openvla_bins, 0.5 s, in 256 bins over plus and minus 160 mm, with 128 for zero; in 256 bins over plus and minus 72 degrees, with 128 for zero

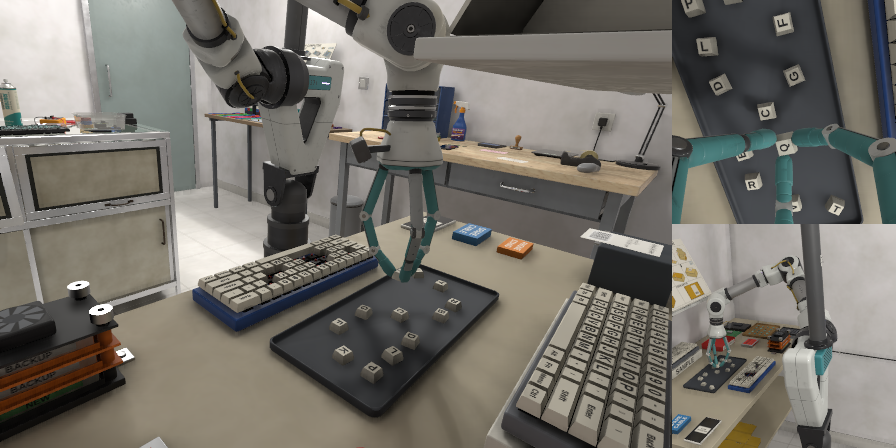R 92 64 559, -1 96 28, -8 -28 96, 16, tips 0 -15 199, 12 7 199, -12 7 200. Base. Camera 300, 7 -94 -33

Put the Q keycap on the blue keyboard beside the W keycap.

91 107 196 131 129 132 19 128 128 128 128 128 128 128 128 128 128 128 128
